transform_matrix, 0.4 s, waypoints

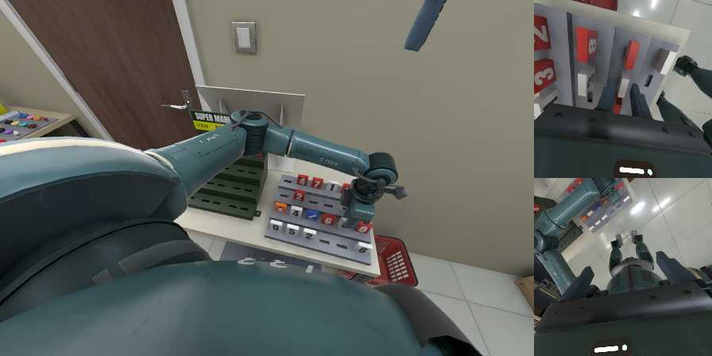R 288 -3 539, 0 0 -100, 0 -100 0, 110. L 462 15 77, 0 -1 -100, -93 -36 0, 27. Base. Head 37 47. Camera 93 48 559, 55 41 -73, 60 -80 0
right matrix: 1.000 0.000 0.001 0.288 0.000 -1.000 0.000 -0.003 0.001 0.000 -1.000 0.539; gripper: 0.110
left matrix: 0.356 -0.934 0.000 0.462 -0.934 -0.356 -0.011 0.015 0.010 0.004 -1.000 0.077; gripper: 0.027
base: 0.000 0.000 0.000
head: 0.642 0.822

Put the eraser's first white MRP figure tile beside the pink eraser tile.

right matrix: 1.000 0.001 0.001 0.288 0.001 -1.000 0.000 -0.003 0.001 0.000 -1.000 0.539
left matrix: 0.357 -0.934 0.000 0.462 -0.934 -0.356 -0.012 0.015 0.011 0.004 -1.000 0.068
head: 0.639 0.820
